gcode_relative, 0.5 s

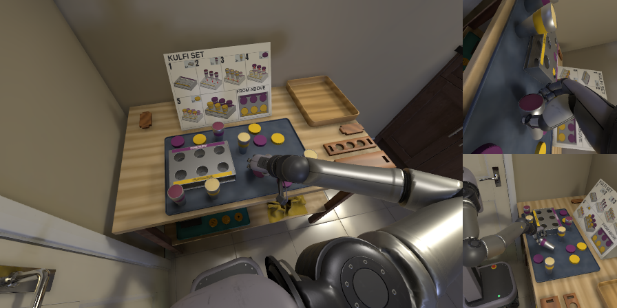R 395 -227 859, 29 -28 -91, 71 71 0, 37, tips 16 11 105, 17 62 105, 1 59 105, -8 34 50. Base. Head -19 55. Camera 118 -27 1424, 54 -19 -82, -33 -94 0

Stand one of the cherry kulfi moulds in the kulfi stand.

G91 G1 X-0.5 Y-0.2 Z80.7 A0.0 B0.0 C0.0 S22.9
M100 (thumb) -2.9 0.1 -0.7
M100 (middle) 0.7 1.4 0.6
M100 (ring) 0.0 1.0 -2.8
